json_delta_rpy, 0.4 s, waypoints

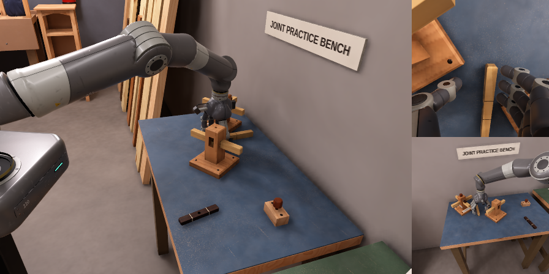R 512 589 36, -3 6 -100, -44 90 7, 69, tips 0 -47 176, 30 45 178, 0 45 178, -30 45 178. Camera 545 -449 631, -6 87 -50, 100 8 2

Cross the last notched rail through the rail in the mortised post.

{"arm": {"position": {"x": -0.4, "y": 1.0, "z": -11.2}, "rotation": {"roll": -3.1, "pitch": -1.8, "yaw": 0.0}, "grip": 0.41, "thumb": {"thumb_x": 0.0, "thumb_y": 3.5, "thumb_z": 0.0}, "index": {"index_x": 0.0, "index_y": -2.5, "index_z": 0.0}, "middle": {"middle_x": 0.0, "middle_y": -2.5, "middle_z": 0.0}, "ring": {"ring_x": 0.0, "ring_y": -2.5, "ring_z": 0.0}}}
